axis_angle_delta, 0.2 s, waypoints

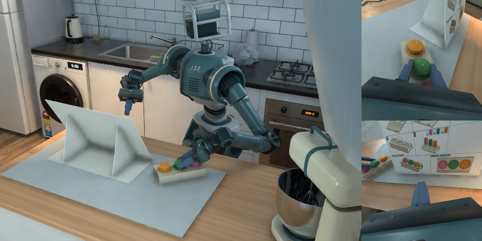R 454 -7 148, 53 63 -57, 77 -64 -1, 0. L 401 389 66, 68 -44 -58, -55 -83 -1, 43. Base. Camera 1100 1521 869, -48 -77 -42, -85 52 1

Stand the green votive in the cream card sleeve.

left position: 0.0 0.0 0.0; rotation: -0.04 0.05 -1.00 0.4; gripper: 5.8
base: 0.0 0.0 0.0
